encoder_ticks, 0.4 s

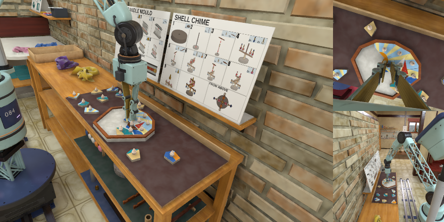R joints 7 40 105 0 35 -60, 784 -84 60, 0 0 -100, 80 -60 0, 16. Torso joints 22. Base. Camera 975 -872 522, -4 88 -48, 99 8 7
2122,2504,3244,2053,2443,1368,16,22,0,0,2048

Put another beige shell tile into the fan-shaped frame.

2122,2499,3242,2054,2452,1367,27,22,0,0,2048
